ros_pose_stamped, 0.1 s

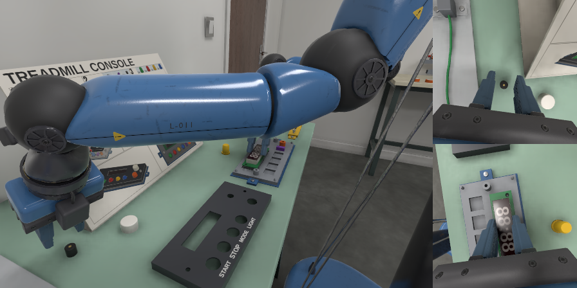R 370 74 38, 0 44 -90, 100 0 0, 27. L 555 500 50, 42 -11 -90, -26 -96 0, 34. Base. Camera 223 675 328, 37 -83 -41, -91 -41 2
right_pose: {position: {x: 0.3699, y: 0.0736, z: 0.0381}, orientation: {x: -0.688, y: -0.690, z: -0.160, w: 0.158}}
right_gripper: {position: 0.0268}
left_pose: {position: {x: 0.5550, y: 0.5004, z: 0.0496}, orientation: {x: 0.966, y: -0.129, z: 0.220, w: 0.029}}
left_gripper: {position: 0.0337}
base: {forward: 0.0000, left: 0.0000, turn_left: 0.000}

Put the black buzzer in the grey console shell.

right_pose: {position: {x: 0.3699, y: 0.0737, z: 0.0370}, orientation: {x: -0.688, y: -0.690, z: -0.163, w: 0.157}}
right_gripper: {position: 0.0209}
left_pose: {position: {x: 0.5545, y: 0.5000, z: 0.0459}, orientation: {x: 0.966, y: -0.130, z: 0.220, w: 0.028}}
